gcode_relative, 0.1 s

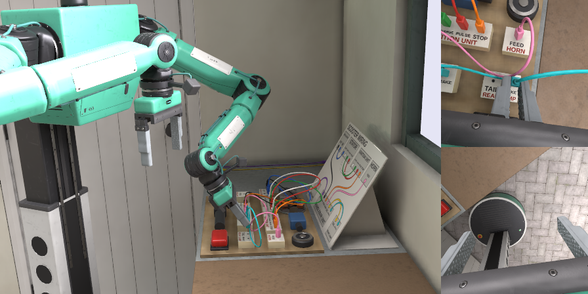R 456 -245 375, 0 0 -100, 1 -100 0, 110. L 487 93 80, 49 23 -84, 43 -90 0, 11. Base. Camera 1026 -1109 671, -43 86 -27, 90 43 -5

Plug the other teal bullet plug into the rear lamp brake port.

T2 G91 G1 X-0.1 Y-0.2 Z-2.1 A0.0 B0.0 C0.0 S0.0
